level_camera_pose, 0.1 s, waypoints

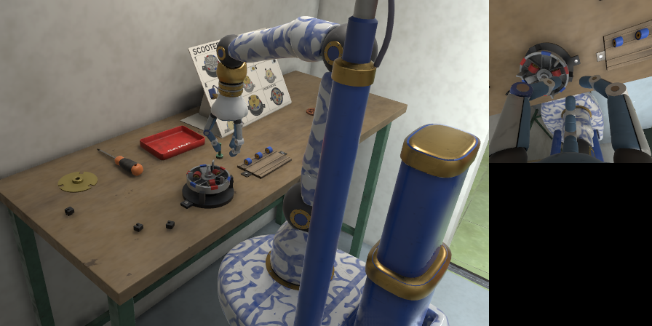R -13 547 1021, -1 100 0, 100 1 3, 33, tips 0 -25 146, 21 12 147, -21 12 147. Base. Camera 667, 3 50 86, 100 -6 0
R497637505499600500600501503033t500500500i500500500m500500500 B500500500

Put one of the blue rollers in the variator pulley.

R505638521499600501598501522034 B500501500
